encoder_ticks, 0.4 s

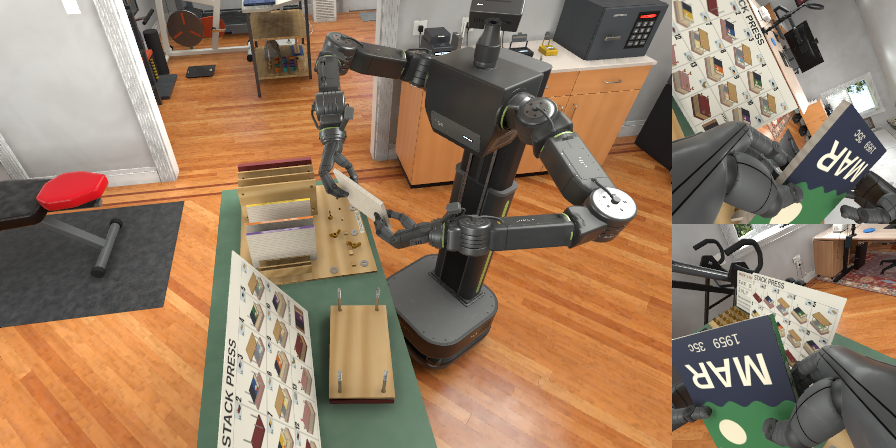R joints 110 18 -106 79 114 -40 75, 589 93 336, -26 72 -64, 95 6 -31, 21, tips 13 23 104, 18 57 105, 4 57 105, -10 57 102, -23 58 91. L joints 59 68 -65 102 -31 20 -140, 572 191 311, 9 -99 11, -93 -4 38, 3, tips 14 -30 105, 21 -47 105, 3 -45 104, -10 -44 101, -23 -43 92. Torso joints 791. Base. Camera 1044 705 922, -41 -61 -68, -82 57 -2
3302,2254,844,2943,3339,1599,2902,21,13,23,104,18,57,105,4,57,105,-10,57,102,-23,58,91,2720,2824,1314,3211,1691,2274,456,3,14,-30,105,21,-47,105,3,-45,104,-10,-44,101,-23,-43,92,791,0,0,2048

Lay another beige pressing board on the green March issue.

3299,2302,877,2931,3353,1540,2794,21,13,24,104,18,56,105,4,57,105,-10,55,102,-23,57,91,2698,2841,1321,3197,1715,2280,470,0,16,-60,90,16,-31,98,4,-38,101,-10,-43,100,-22,-42,91,791,0,0,2048
